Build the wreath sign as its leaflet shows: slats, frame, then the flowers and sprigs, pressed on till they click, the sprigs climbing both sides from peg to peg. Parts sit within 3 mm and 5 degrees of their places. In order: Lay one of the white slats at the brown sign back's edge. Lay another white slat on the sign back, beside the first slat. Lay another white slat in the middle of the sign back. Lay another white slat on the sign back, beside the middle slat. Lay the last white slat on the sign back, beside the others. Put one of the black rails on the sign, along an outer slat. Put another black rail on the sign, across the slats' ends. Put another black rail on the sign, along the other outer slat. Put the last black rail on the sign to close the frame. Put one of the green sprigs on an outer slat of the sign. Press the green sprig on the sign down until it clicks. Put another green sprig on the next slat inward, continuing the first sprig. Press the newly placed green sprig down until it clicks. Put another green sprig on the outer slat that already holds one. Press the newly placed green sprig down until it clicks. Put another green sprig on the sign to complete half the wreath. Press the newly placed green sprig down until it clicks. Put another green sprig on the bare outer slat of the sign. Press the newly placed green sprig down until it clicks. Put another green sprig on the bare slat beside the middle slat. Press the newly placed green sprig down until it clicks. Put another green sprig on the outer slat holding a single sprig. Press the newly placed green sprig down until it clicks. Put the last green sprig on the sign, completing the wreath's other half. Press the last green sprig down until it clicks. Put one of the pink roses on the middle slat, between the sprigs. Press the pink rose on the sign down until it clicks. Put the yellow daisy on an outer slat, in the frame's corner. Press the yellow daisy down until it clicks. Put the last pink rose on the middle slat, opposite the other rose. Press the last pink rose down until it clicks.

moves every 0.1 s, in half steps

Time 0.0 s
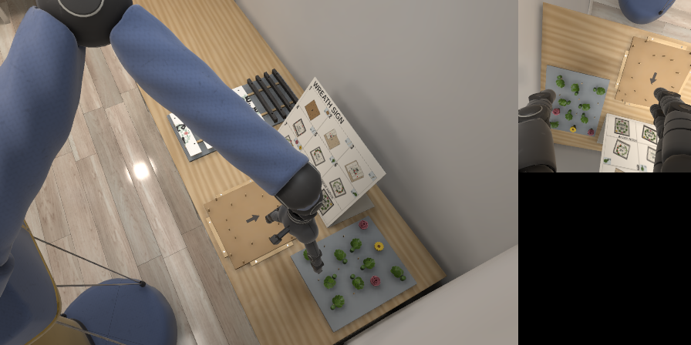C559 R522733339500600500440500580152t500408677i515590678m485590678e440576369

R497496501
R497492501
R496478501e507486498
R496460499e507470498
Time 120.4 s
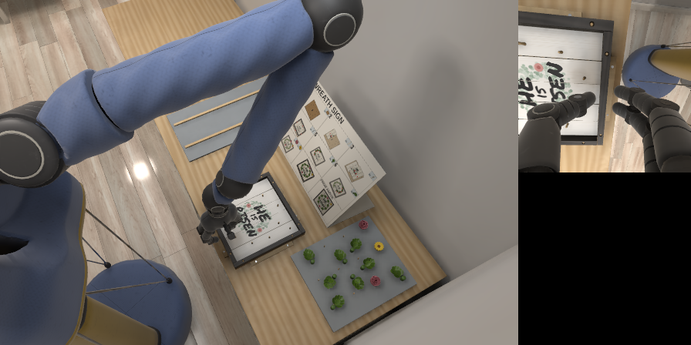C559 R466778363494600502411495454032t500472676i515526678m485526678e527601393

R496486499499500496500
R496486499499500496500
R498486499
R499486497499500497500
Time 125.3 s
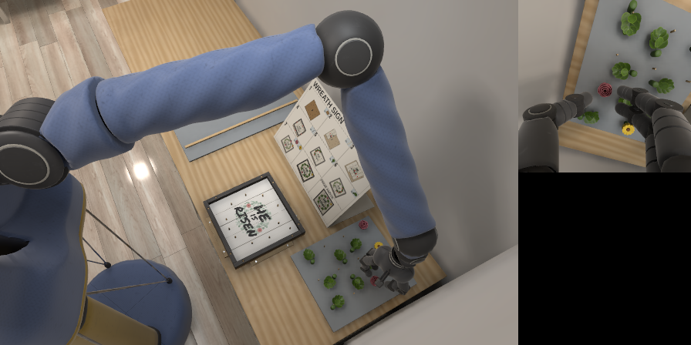C559 R589775325500600499439501579037t500469676i515529678m485529678e532603372

R557512520498584499500
R552510521497578497500e510538484
R546508519497570497500e510550501
R537508515499558497500e507550509
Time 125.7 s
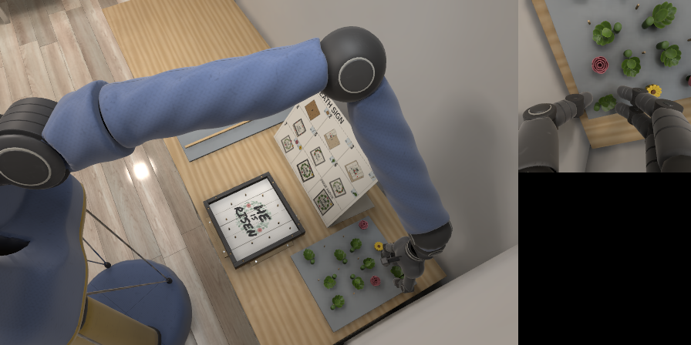C559 R600778330499600498492502600037t500469676i515529678m485529678e534608370

R530506511499546497500e507546505
R521502507499532497500e506538500
R508500503501516498500
hold
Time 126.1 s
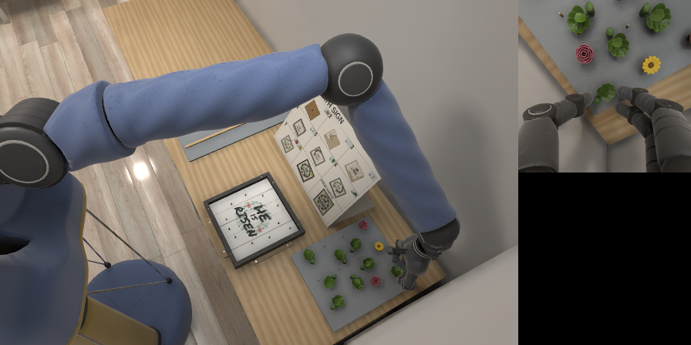C559 R605780331499600497517503598037t500469676i515529678m485529678e534612372

hold
hold
R498496499
hold
R498496499
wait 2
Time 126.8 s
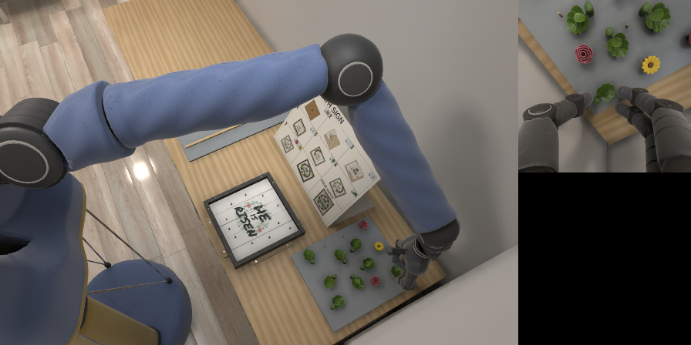C559 R605779331500600497517503599037t500469676i515529678m485529678e534612372

R496514499
R496532499e508548490
R497536497e508552490
R499526496e506542489
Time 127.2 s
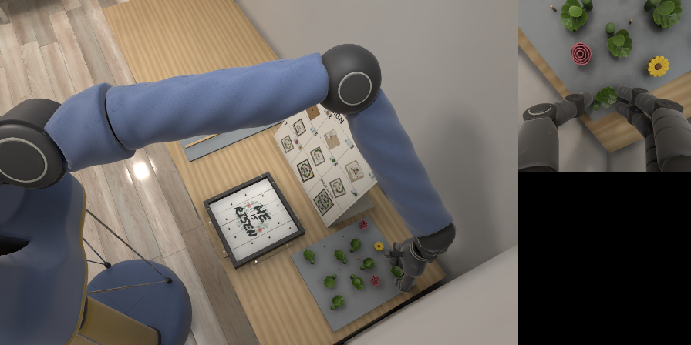C559 R605786331499600497517503599037t500469676i515529678m485529678e535617371

R498512499
R496502501
hold
hold
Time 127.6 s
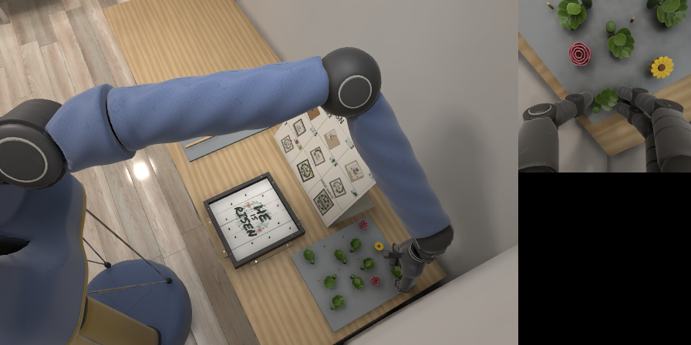C559 R605787331500600497517503599037t500469676i515529678m485529678e535619371

Rt500503500i500497500m500497500
Rt500504500i500496500m500496500
hold
Rt500504500i500496500m500496500
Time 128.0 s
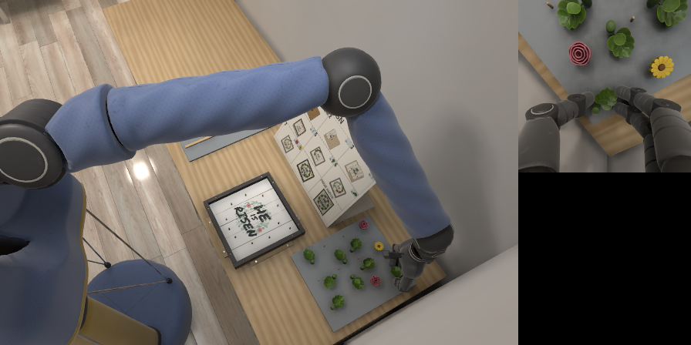C559 R605787331500600497517503599031t500472676i515526678m485526678e535619371

R498496499t500499500i500501500m500496500
Rt500501500i500500501m500500501
Rt500504499i500498499m500499499
hold
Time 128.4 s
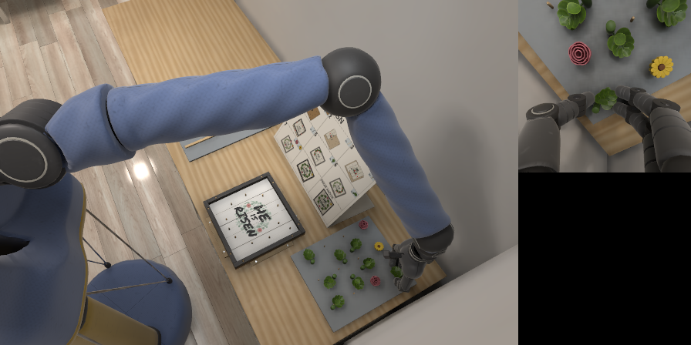C559 R605787331500600497517503599030t500473676i515526678m485525678e535619371

Ri500497499m500498499
hold
Rm500497500
Rt500504499
Ri500497500
